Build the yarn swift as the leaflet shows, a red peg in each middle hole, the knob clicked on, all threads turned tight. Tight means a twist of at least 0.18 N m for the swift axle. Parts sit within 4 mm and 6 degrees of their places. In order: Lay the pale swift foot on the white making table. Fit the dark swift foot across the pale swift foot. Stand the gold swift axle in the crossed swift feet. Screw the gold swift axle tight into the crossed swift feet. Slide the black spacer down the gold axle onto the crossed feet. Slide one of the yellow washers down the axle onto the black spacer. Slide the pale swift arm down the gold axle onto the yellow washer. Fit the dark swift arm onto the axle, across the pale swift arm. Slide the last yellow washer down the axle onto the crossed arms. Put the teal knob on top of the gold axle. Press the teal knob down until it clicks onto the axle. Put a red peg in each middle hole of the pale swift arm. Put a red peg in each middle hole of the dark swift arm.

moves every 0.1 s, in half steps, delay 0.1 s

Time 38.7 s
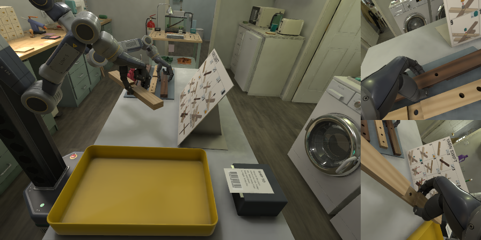C536 R462572401518597482573499569034t515523624i523572625m506572625r490543556l478542551e389579387 L479610516502594466400500493038t515481624i524429625m506428625r490460566l478461560e398574484

L504488502t504462486i498519495m499516494
L504482500t504464487r500500497l501500497
L504480500t504464487i497521494m499518494r500500497
L504474500r500500497l501499498
L504468502r500500497l500500498
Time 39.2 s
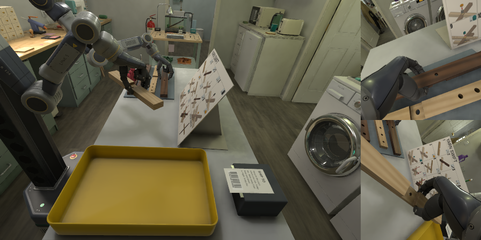C536 R462572402518597482573499569034t515523624i523572625m506572625r490543556l478542551e389579387 L479605516502594466400500493033t515478624i523429625m506429625r490460561l479461555e399574484

L504470500
L504476500t504463486r500499497l500500498
L504488500
hold
Lr499499499l500499499
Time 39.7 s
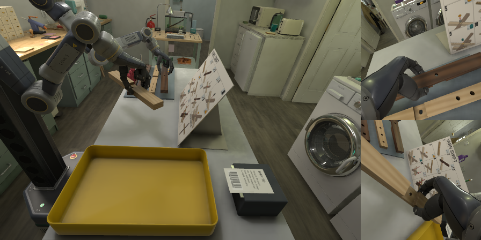C536 R462572401518597482573499569034t515523624i523572625m506572625r490543556l478542551e389579387 L479599515502594466400500493033t515478624i523429625m506429625r491459557l479460552e400573484

hold
hold
Lr500499499l500499499
L504504504
hold
hold
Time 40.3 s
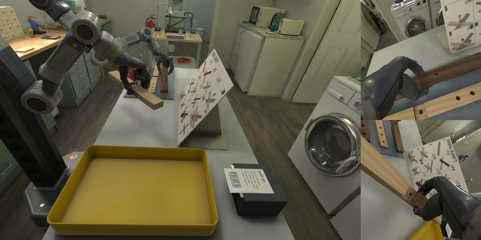C536 R462572401518597482573499569034t515523624i523572625m506572625r490543556l478542551e389579387 L479599516502594466400500493033t515478624i523429625m506429625r490458556l478459551e401573485

R504506500
R504520500
R504538502
R504562504
R507584505498498500500
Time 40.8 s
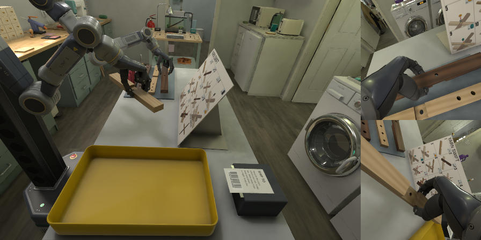C536 R463578402518597482573499569034t515523624i523572625m506572625r490543556l478542551e383581386 L479599516502594466400500493033t515478624i523429625m506429625r490458556l478459551e401573485

R507598507
R507606507500498500500
R507604507500498500500
R505594505
R504572504
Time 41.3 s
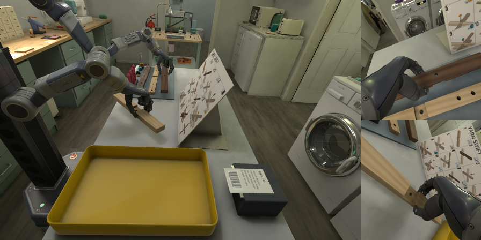C536 R464604404518596481572500570034t515523624i523572625m506572625r490543556l478542551e371585382 L479599516502594466400500493033t515478624i523429625m506429625r490458556l478459551e401573485

R502550500500500500500t503526492i499486497m500488496
R502524500t501509498i500495499m500496499
Rt500499500i500501500m500501500 L504502500
Rt500498500i500502500m500502500 L503494492498502500500
Rt500498500i500503500m500503500 L501486476498506500500
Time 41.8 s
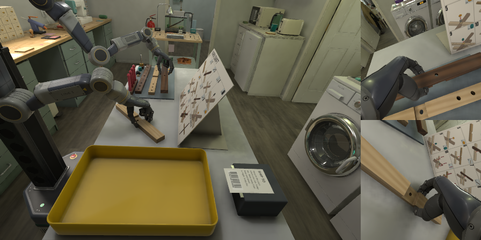C536 R463612404519596481572500570037t515521624i524573625m506573625r490543556l478542551e369585382 L479599516502594466400500493033t515478624i523429625m506429625r490458556l478459551e401573485

Rt500497500i500504500m500504500 L500486450498512500500
R504504498t500490500i500508500m500508500r500498504l500499503 L496492428498518500500e476516469
Rt500492500i500505500m500505500 L493496410498522502500
R504502498t500495500i500503500m500503500r500498507l501498506 L492498400496526502500
R504490500r500499504l500499503 L492500396496526502500
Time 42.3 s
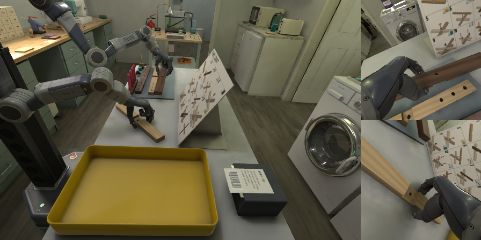C536 R463612404518596481572500570054t515512624i524581625m506581625r490541559l478540553e369585382 L477595498496594465400499509033t515478624i523429625m506429625r490458556l478459551e397575478

R502474496t500501500r500500504 L494502398496526500500
R494462481506504499500t500501500r500500502l500500502 L494504398496526500500
R487456461512508499500r500500502 L492502398496526502500
R477458438520512496500r500500502 L492502396496526502500
R469464421526516495500l500500502 L492502396496526502500
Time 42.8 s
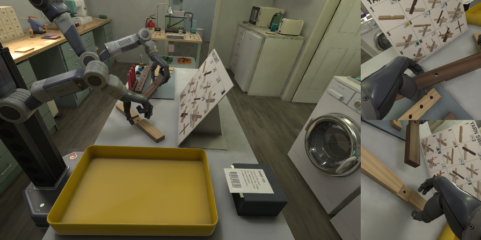C536 R461602398519597486574495567053t515512624i524581625m506581625r490541565l478539558e367586381 L473595470486593465406498533033t515478624i523429625m506429625r490458556l478459551e393577472

R464468414528518495500 L492504396496526500500
R464468414528518495500l501500501 L494504396496526500500
R464468414528518495500r500499500 L494504398496526502500e485502474
R466470413528518495500 L494504398496526502500e487500471
R466470415530518494500 L494510398496524500500e487500475
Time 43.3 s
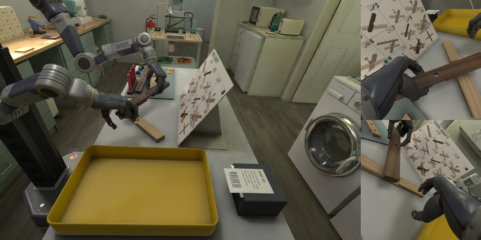C536 R450592376525597508583475549053t515512624i524581625m506581625r490540566l479539559e358586380 L469595441477592467417498555033t515478624i523429625m506429625r490458556l478459551e393575466

R464470416530518494500 L494516400496524500500
R464468416528518495500 L494526412496522502500
R464468416528518495500 L496538430496518502500
R467472423526516495500 L501542458498510500500
R472476435522514495500 L504538483
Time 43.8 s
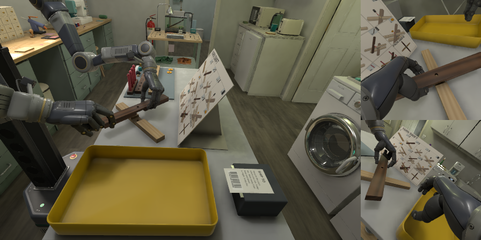C536 R440582354534590529587459526053t515512624i524581625m506581625r490540566l479539559e363586380 L466602418469591471430499571033t515478624i523429625m506429625r490458556l478459551e395573461

R480484452516510498500 L506524499498500500500
R486490467510506499500
R496496484506504499500 L506504503
R502500496
hold
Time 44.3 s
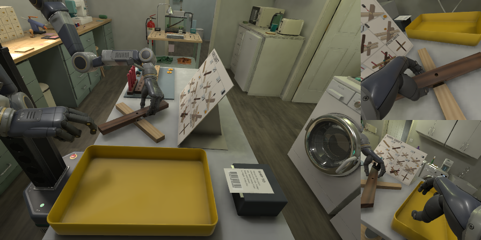C536 R436578344538585536588454515053t515512624i524581625m506581625r490540566l479539559e368586378 L466605417469591471430499571033t515478624i523429625m506429625r490458556l478459551e394573462

hold
hold
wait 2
R502502504
hold
hold
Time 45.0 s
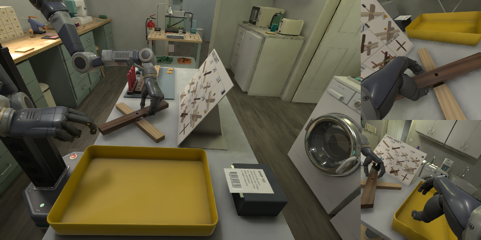C536 R436578344538585536588455515053t515512624i524581625m506581625r490540566l479539559e368586378 L466605417469591471430499571033t515478624i523429625m506429625r490458556l478459551e394573462

hold
L504512504
L504520504
L504524504
L506522503
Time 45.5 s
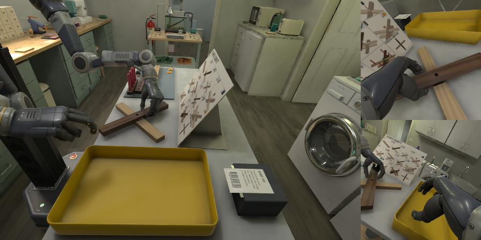C536 R436578345538585536588455515053t515512624i524581625m506581625r490540566l479539559e368586378 L466608417469591471430499571033t515478624i523429625m506429625r490458556l478459551e394574462

L506520501
L506516501
L504516502
L504516502
hold
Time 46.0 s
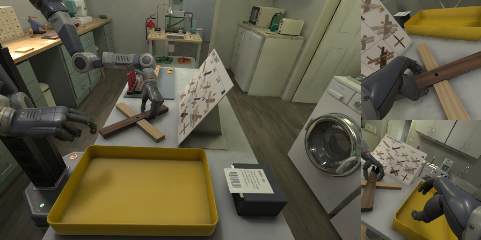C536 R436578345538585536588455515053t515512624i524581625m506581625r490540566l479539559e368586378 L466612418469591471430499571033t515478624i523429625m506429625r490458556l478459551e393574463

hold
Li499520495m499517494r500499500
hold
L506506499t503471491i499515496m499513496
L506504499t501490498i499505499m500505499
Lt500501500i499499500m500499500r500501500
Lt500502500i499498500m500498500
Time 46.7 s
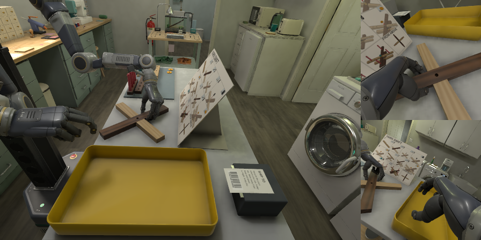C536 R436578345538585536588455515053t515512624i524581625m506581625r490540566l479539559e368586378 L466612417469591470430500571036t515480624i524429626m506428625r490457556l478459551e394574463

L504504502t500502500i499497500m500497500
Lt500503500i500496500m500496500
Lt500508500i500492500m500492500r500501504l500500503
Lt500506500i501494499m500495500l500501503
L506504501t500503500r500501507l501502506
L506494501m500499500l500501503
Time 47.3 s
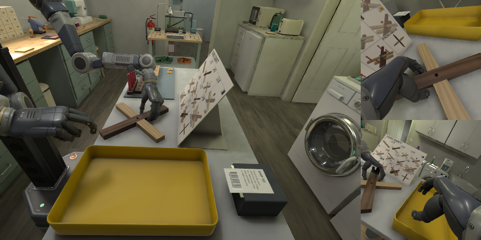C536 R436578345538585536588455515053t515512624i524581625m506581625r490540566l479539559e368586378 L466612418469590470430499571052t515487624i524420625m506420625r490459560l478459554e394574463

L506482501r500501504l500500503
L504468502r500500502l500500502
L504460500r500500502
L506464499
L506476501l500500501
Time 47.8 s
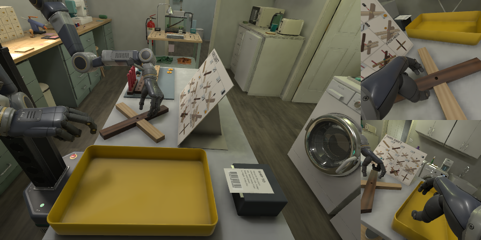C536 R436578345538585536588455515053t515512624i524581625m506581625r490540566l479539559e368586378 L466603417470590470430500571052t515487624i524420625m506419625r490460566l478460558e395573462

L506490503
hold
L504504502
hold
L504502500t500496500i500504500m500504500
L506488499t500495500i500505500m500505500
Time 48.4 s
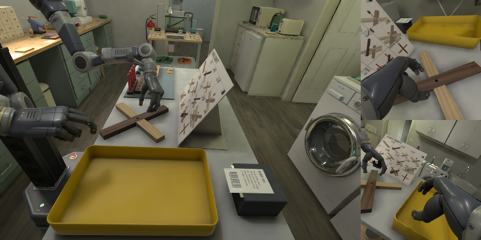C536 R436578345538585536588455515053t515512624i524581625m506581625r490540566l479539559e368586378 L466600418469590470430499571052t515487624i524420625m506420625r490460566l478460559e395573462

L506470503t500499500i500501500m500501500
L502448516502498500500t501490499i499504500m500504499r500500499l501500500
L498432534504496500500t500498500i500501500m500501500r499500500
L491438561504492500500t501487498i499507500m500507499r500500499e484512504
L484454586506488497500t500503500i500500501m500500501r500500501l500501501e477518511
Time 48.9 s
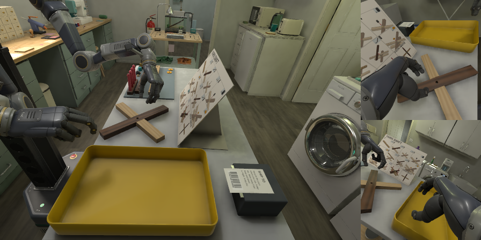C536 R436578345538585536588455515053t515512624i524581625m506581625r490540566l479539559e368586378 L465587423471591471428499570039t515479624i523425625m506425625r490460566l479460559e396572462

R504502502 L482472601508486497500i500499500
L482486605508484499500
L480496607508484499500
L479500609510486497500
L480502607510486497500
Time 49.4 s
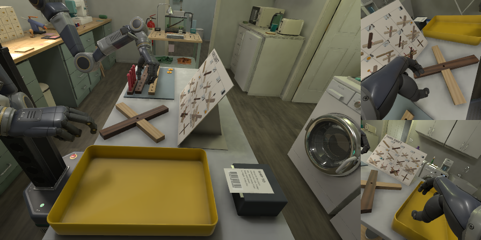C536 R436578345538585536588455515053t515512624i524581625m506581625r490540566l479539559e368586378 L459581450478594474419497558041t515482624i523425625m506425625r490460566l479461560e392576469

L480502607508484499500
L480500607508484499500
L480500607510484497500
L480502607510484497500
L480500607508486497500
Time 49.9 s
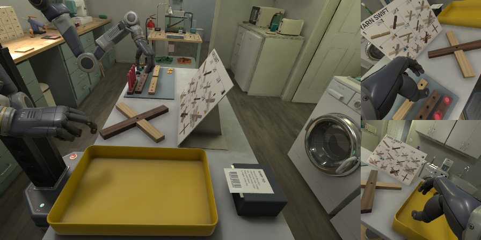C536 R436578345538585536588455515053t515512624i524581625m506581625r490540566l479539559e368586378 L453580479484597479411495545041t515482624i523425625m506425626r490460566l479461560e391578477

L480500605508486497500
L480500605510484497500
L480500607510484497500e490504548
L480500607508484499500e487504558
L480502607508484499500e490500552
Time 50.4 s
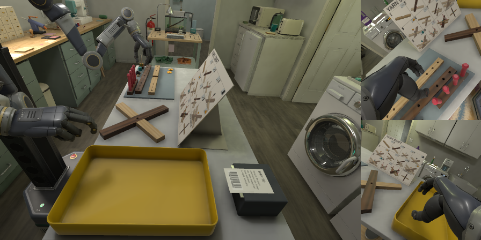C536 R436578345538585536588455515053t515512624i524581625m506581625r490540566l479539559e368586378 L447579508490598485405495531041t515482624i523425625m506425626r490460566l479461560e391578488

L480500605510484497500
L480500605510484497500
L480500605508484497500
L480500607510484497500
L480500607510484497500
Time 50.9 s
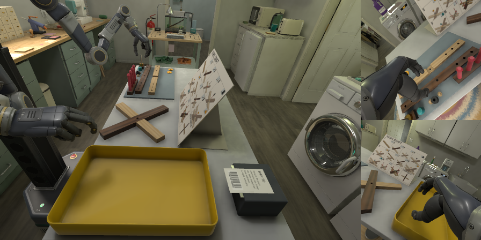C536 R436578345538585536588455515053t515512624i524581625m506581625r490540566l479539559e368585378 L441579537495599491401496516041t515482624i523425625m506425626r490460566l479461560e393575499

L480502605509484495500
L480506605509484495500
L481512597508486497500
L484518584508486499500
L491526557506490499500
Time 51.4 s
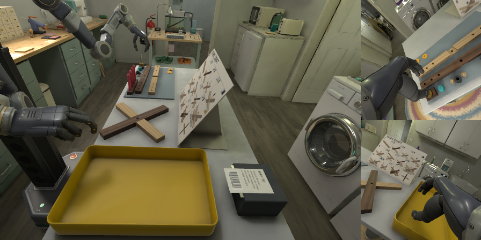C536 R436578345538585536588455515053t515512624i524581625m506581625r490540566l479539559e368585378 L435580565499600498400499502041t515482624i523425625m506425626r490460566l479461560e394570511

L497528529
L501520510
hold
hold
hold
